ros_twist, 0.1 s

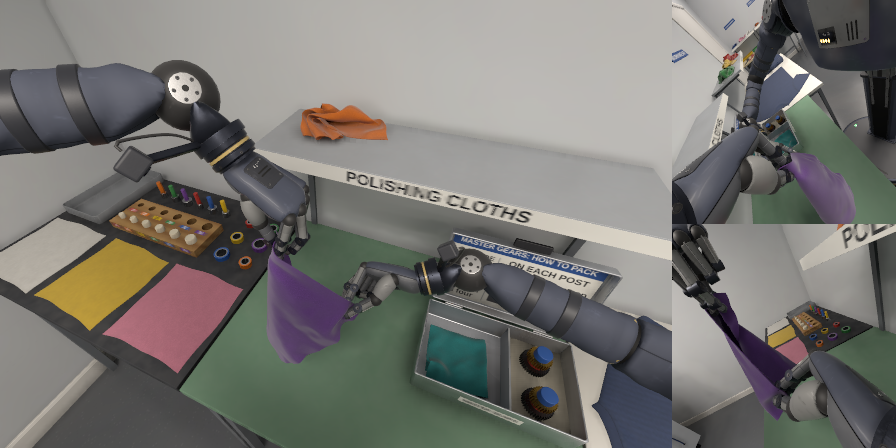R 415 -20 252, -56 70 -43, 78 62 0, 0, tips 16 40 125, 26 47 125, 7 49 126, -10 43 56, -22 42 51. L 419 80 406, 0 1 -100, 37 93 1, 0, tips 14 -41 125, 23 -48 125, 6 -52 126, -10 -43 56, -22 -42 51. Head 0 43. Camera 133 0 722, 73 0 -68, 0 -100 0

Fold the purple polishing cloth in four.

right_twist: {linear: {x: 0.017, y: -0.033, z: 0.014}, angular: {x: -0.38, y: -0.22, z: 0.07}}
right_gripper: {position: 0.000}
right_thumb: {thumb_x: 0.000, thumb_y: 0.000, thumb_z: 0.000}
right_index: {index_x: 0.000, index_y: 0.000, index_z: 0.000}
right_middle: {middle_x: 0.000, middle_y: 0.000, middle_z: 0.000}
right_ring: {ring_x: 0.000, ring_y: 0.000, ring_z: 0.000}
right_little: {little_x: 0.000, little_y: 0.000, little_z: 0.000}
left_twist: {linear: {x: 0.003, y: 0.027, z: -0.031}, angular: {x: 0.03, y: 0.01, z: 0.58}}
left_gripper: {position: 0.000}
left_thumb: {thumb_x: 0.000, thumb_y: 0.000, thumb_z: 0.000}
left_index: {index_x: 0.000, index_y: 0.000, index_z: 0.000}
left_middle: {middle_x: 0.000, middle_y: 0.000, middle_z: 0.000}
left_ring: {ring_x: 0.000, ring_y: 0.000, ring_z: 0.000}
left_little: {little_x: 0.000, little_y: 0.000, little_z: 0.000}
head: {pan: 0.00, tilt: 0.00}
